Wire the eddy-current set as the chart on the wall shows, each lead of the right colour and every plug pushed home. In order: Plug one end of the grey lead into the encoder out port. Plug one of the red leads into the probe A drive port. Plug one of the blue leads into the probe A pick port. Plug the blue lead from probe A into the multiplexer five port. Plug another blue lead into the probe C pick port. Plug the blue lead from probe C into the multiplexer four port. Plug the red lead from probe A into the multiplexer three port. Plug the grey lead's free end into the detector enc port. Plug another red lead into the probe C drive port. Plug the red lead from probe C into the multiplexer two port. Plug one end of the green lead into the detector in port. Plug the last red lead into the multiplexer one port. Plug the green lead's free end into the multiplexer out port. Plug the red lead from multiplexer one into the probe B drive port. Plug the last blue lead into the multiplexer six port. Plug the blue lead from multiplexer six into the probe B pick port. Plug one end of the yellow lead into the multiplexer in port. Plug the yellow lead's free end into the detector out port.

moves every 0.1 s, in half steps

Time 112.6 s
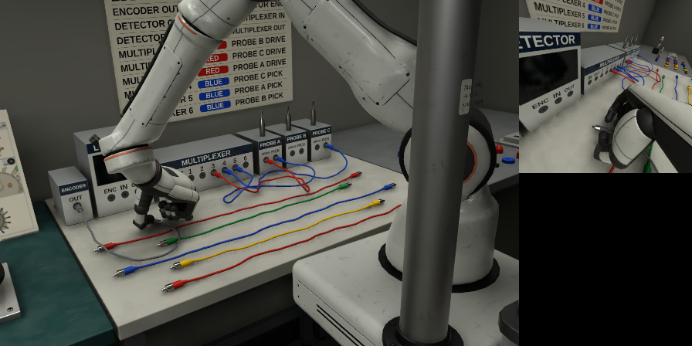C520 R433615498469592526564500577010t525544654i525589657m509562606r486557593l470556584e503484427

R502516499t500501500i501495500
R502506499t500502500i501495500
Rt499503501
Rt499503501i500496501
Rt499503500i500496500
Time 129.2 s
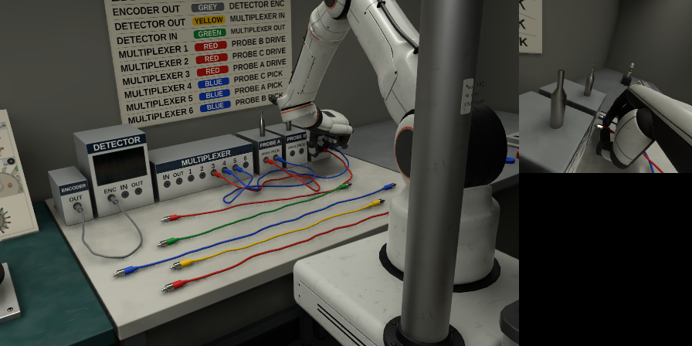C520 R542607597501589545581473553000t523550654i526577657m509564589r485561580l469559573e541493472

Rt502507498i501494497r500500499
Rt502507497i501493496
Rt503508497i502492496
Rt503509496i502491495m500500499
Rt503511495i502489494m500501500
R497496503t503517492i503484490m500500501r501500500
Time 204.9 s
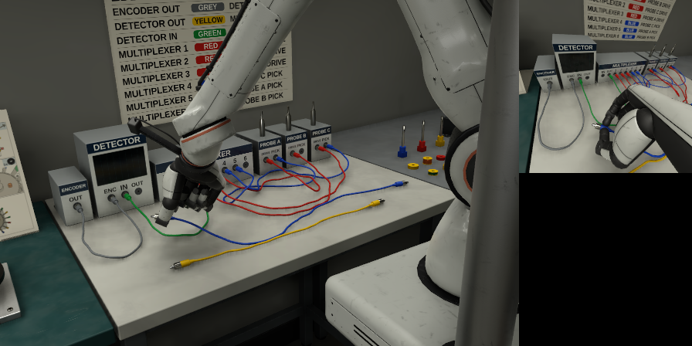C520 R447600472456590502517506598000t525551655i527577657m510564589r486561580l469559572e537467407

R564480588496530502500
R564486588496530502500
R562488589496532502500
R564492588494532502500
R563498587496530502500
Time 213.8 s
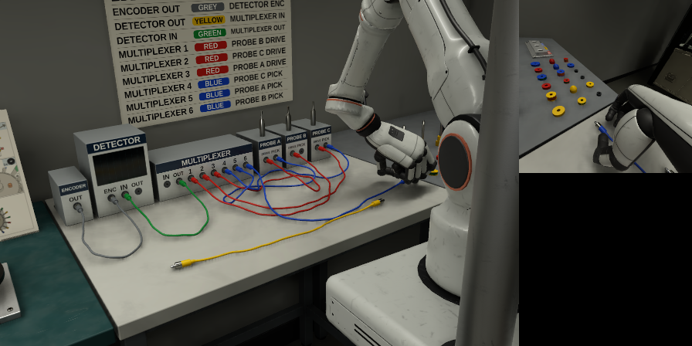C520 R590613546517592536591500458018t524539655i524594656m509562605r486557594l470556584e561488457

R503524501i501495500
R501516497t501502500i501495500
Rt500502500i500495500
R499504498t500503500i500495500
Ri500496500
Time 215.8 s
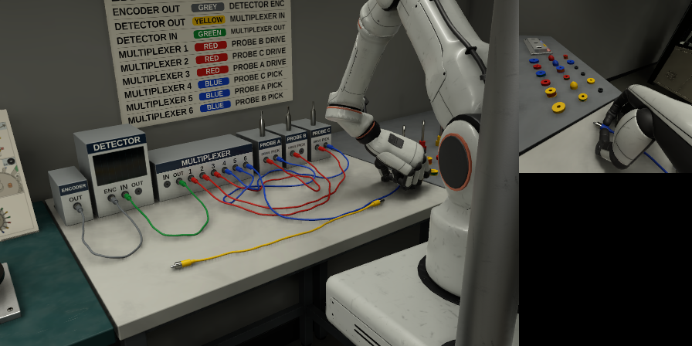C520 R590617547517591537591500458000t525550654i527578656m509562595r486557585l470558577e561490459

R491452504501488502500t501507498i501494497m500500496r499501496l500501497
R474438511500478504500i501494497m500500496l500501497
R457438517500470504500t501506498i501495498m500501497r499502498
R446444526500466504500i501494497m500502498r500502498
R443454530500466506500l500501499
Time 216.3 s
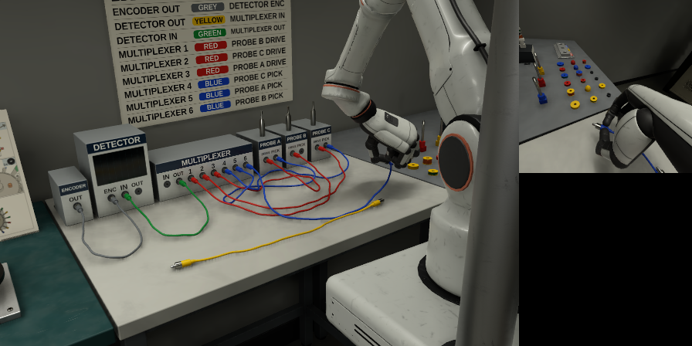C520 R581603552505592539598503479000t525551654i527577657m509563590r486559580l469559573e561481450

R437466532500466506500t501506497r500502499
R434474533500466506500
R432484534500466506500
R432494534501466508500t501507497i501493496
R430502535501464508500t501508497i501492496
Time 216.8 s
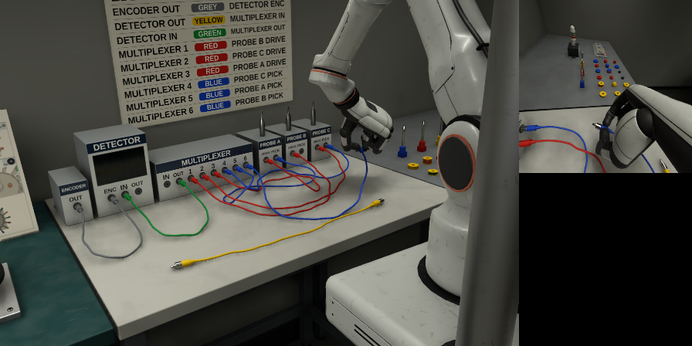C520 R561598561488592537599509511000t525551654i526577657m509564589r486561579l469560572e558479447

R432506534501464508500t501509496
R432510534501464508500i502491496
R433516536500466506500
R438524538500466506500
R444530542499466509500
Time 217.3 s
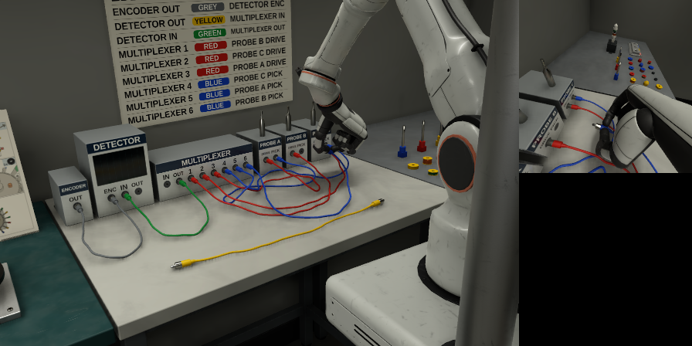C520 R541602571472591530590514542000t525551655i527577657m509564589r486561579l469560572e556483451

R458528541501472508500
R474522537502480506500
R489512520
hold
R504498498
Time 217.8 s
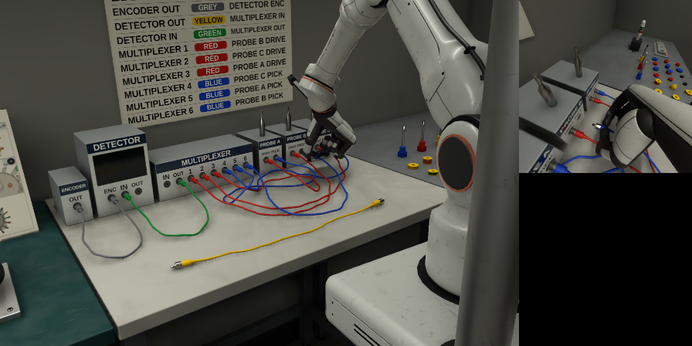C520 R534607578464590524581517556000t525551655i527577657m509564589r486561579l469560572e555489456

R502500499t502507497i501494496
R499500503t501504498i500496498
R492500516497504499500
R485498532494508496500l501499501
R481498534t502505498
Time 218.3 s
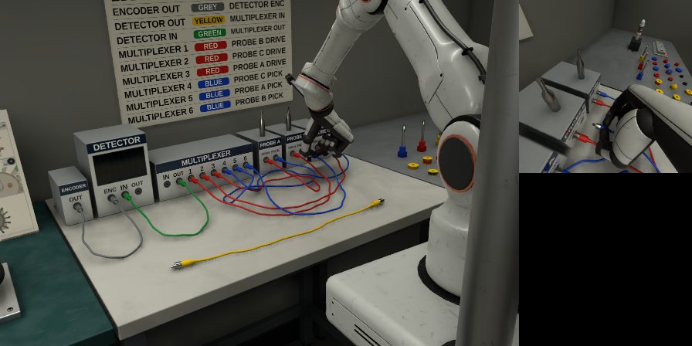C520 R532607582466591524583517553000t525550655i526577657m509564589r486561579l469560572e554493459

R483498526t501506498i501495497
R488498518500500500500t501507497i501494496
R492498512t501508497i501493496
R495496509t501507497i501494497l500500499
R496496506t501505498i501496498
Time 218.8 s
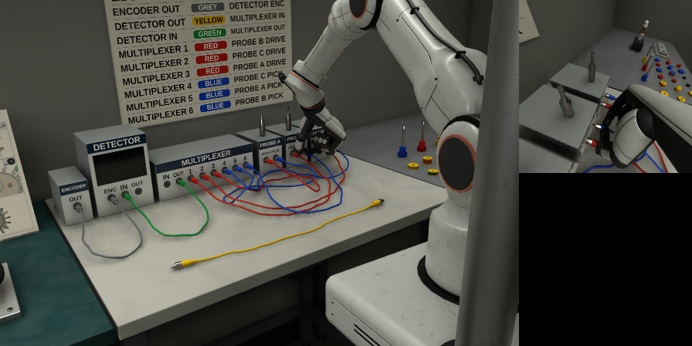C520 R529607587467592523584518552000t525550655i526577657m509564589r486561580l469559573e552498463

Ri501495498
Rt502506497i501494497
R498498501t502507497i501493496
Rt502508497i501492496
Rt503511495i502489494l501500501
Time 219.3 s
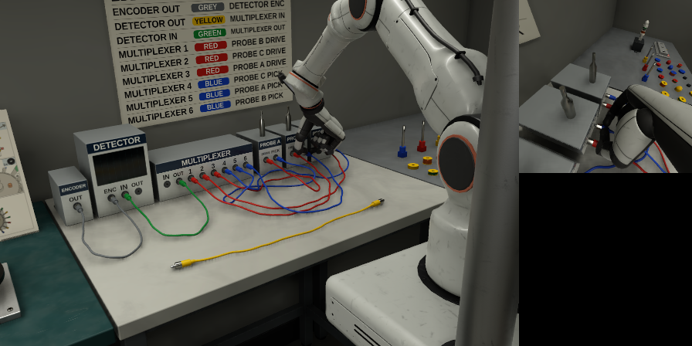C520 R529607588467591523584518552000t524551655i526577657m509564589r486561579l468559572e551498463

R497496503t503517492i503484491m500499501r500500501
R494496507t504519491i504482489
R491494510t504519491i503481489m500499500r499500500
R489492511i501480488m500500499
R491496510i504481488m500501499r500500499
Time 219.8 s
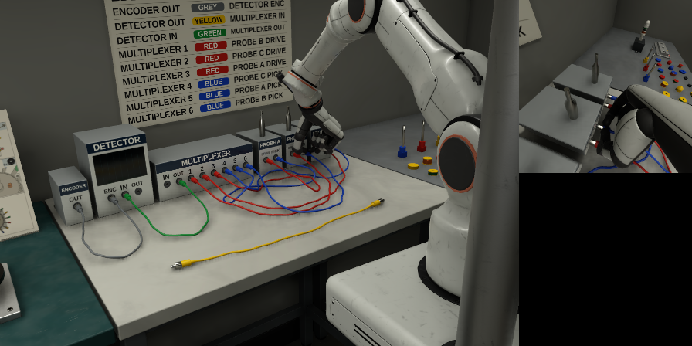C520 R528607589467591523584518552000t523551655i526577658m509563590r485561580l469559573e551500464

R491496510
R492494512
R492494512
hold
hold
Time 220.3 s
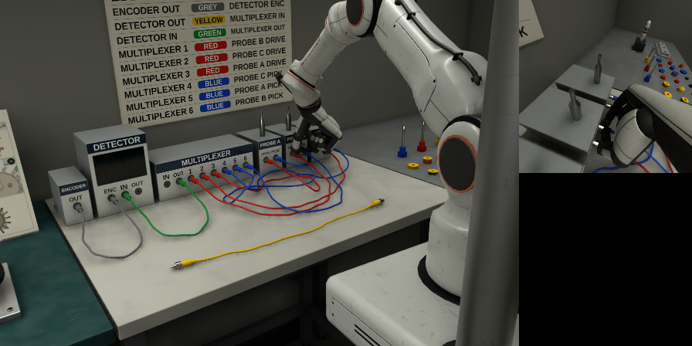C520 R527607590467591523584518552000t522552655i526577658m509564589r486561580l469559573e551501464

R497494503t505514493i503486491
R496494502t502505498i501495498
R498494501t500499500i500501500
R499494498t500498500
R503490497t500498500i500502500
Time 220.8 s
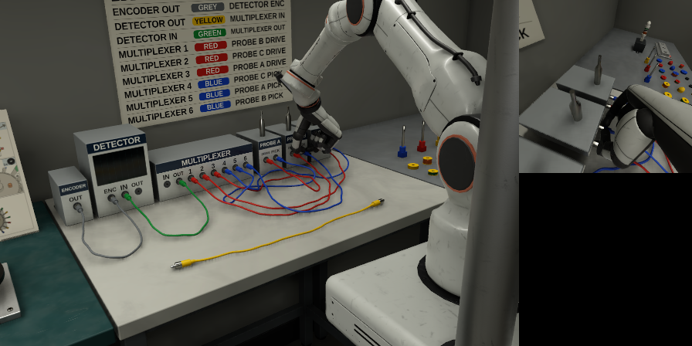C520 R527607590466591523584518552000t522550655i526578658m509564589r486561580l469559573e551500464

R506484493500502500500t500497500i500502500
R516468481500506500500t500495500i499507499m500499502r500499502l500499502
R528456463501512497500t501490501i498512499m500499508r500498506l501498505
R534460434500520496500t501486500i498516499m500499508r500498505l500498504
R534476413500528494500t501489501m500500509r500496506l501498507
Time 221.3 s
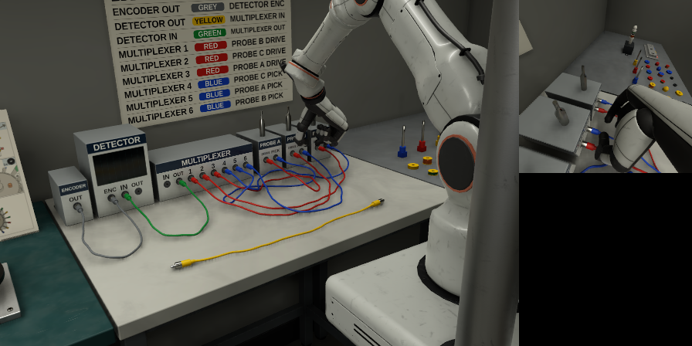C520 R532599582470592527588516544016t523540655i524591657m509563596r486559585l469557577e552491457

R534490402500534494500t500495500i499507500m500499508r500497505
R531496401500534494500m500499507r500498505l501499506
R531500401499534492500t500501499l501500503
R532500398499536492500r500500503l501500502
R533502400500536494500r500501502
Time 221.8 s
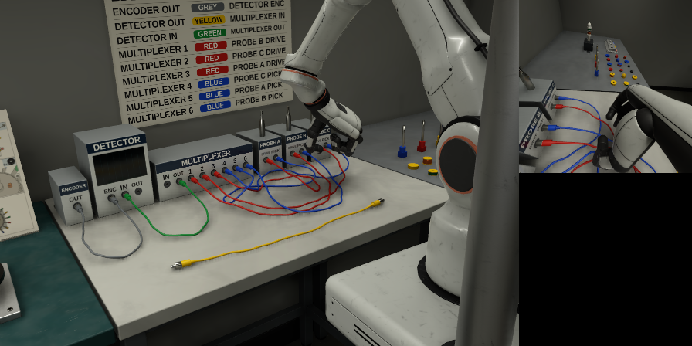C520 R542597556485592536599510514023t523535655i524598657m509562605r486556591l470555584e552479444

R531502401500534494500m500500501r500501502l500500501
R532504403499534492500
R531510401497536493500
R532518403498534494500
R531524406500534494500
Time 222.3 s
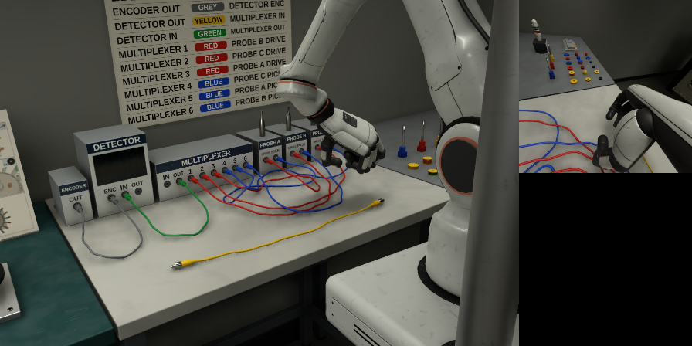C520 R551599532501592539599506485023t523535654i524598657m509562606r486557593l470555585e551473436

R531530406499536492500
R529534411498534494500
R526530425498526496500
R521522444498518496500
R511512468
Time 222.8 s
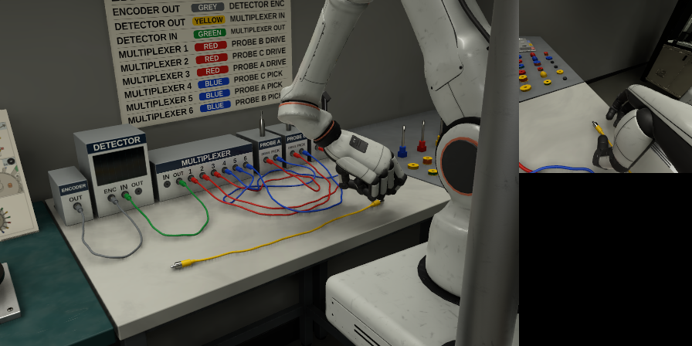C520 R560607509517591538590501457023t523535654i524598657m509562606r486557593l470555585e549473435

hold
hold
hold
hold
hold
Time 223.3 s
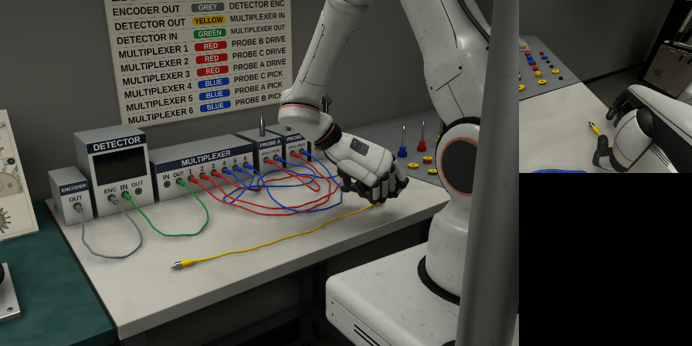C520 R560608507517591537590501456023t523535654i524598657m509562606r486557593l470555585e549473435

R512516514500504500500t501505500i501495500
R521534530500506500500
R517542526i501495500
R508536510500502500500t500502500i500495500
R503524501i500495500
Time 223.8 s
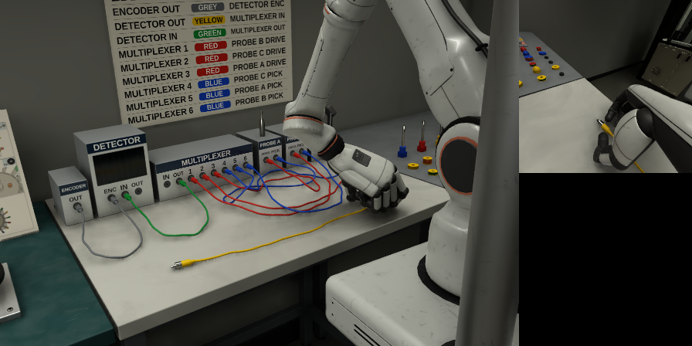C520 R563616512519591536588500453015t524540654i525592657m509562606r486557593l470555585e548479443

R502516499t500502500i500495500
R501508497t500503500i500495500
Ri500496501
Rt500503501i501496501
Rt499503501i500496501
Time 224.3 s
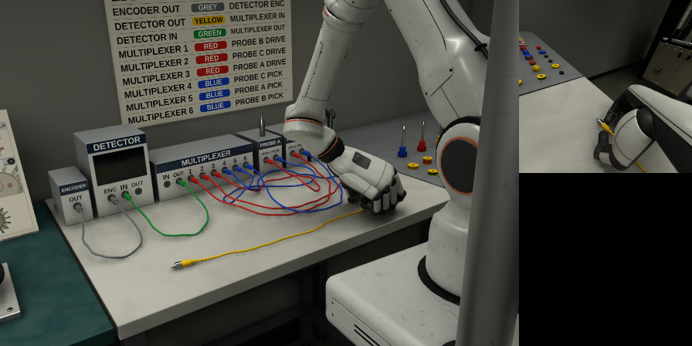C520 R563617512519591536588501453007t525544654i526584656m509562605r486557593l470555585e547479444

Rt499504501i500496501
Rt499504501i500496501
Rt499504501i500496501
Rt499500500i500499500
Rt499500499i500499499m499500499
